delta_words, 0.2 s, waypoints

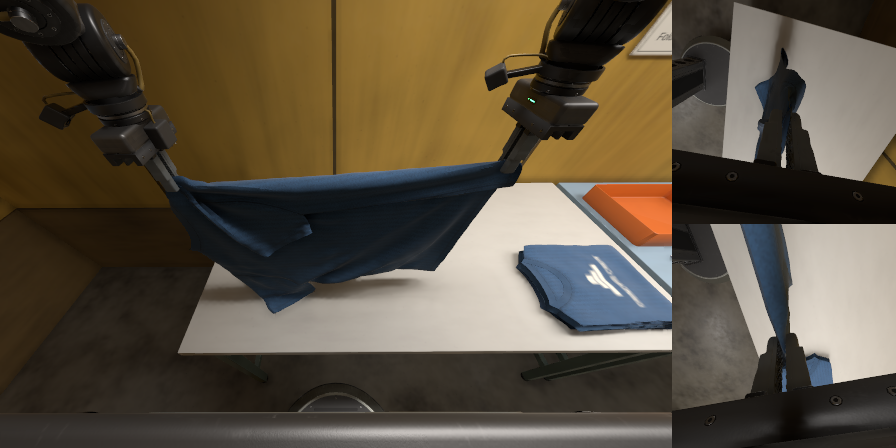R 310 229 353, 0 100 -1, -1 1 100, 6. L -312 265 344, 0 100 0, -1 0 100, 7. Base. Head 0 48. Camera 1507, 0 74 67, 100 0 0

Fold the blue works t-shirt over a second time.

R right 2 down 63 away 85 tipaway 0 open 1 L right 1 down 64 away 85 tipaway 0 open 1 B500500500
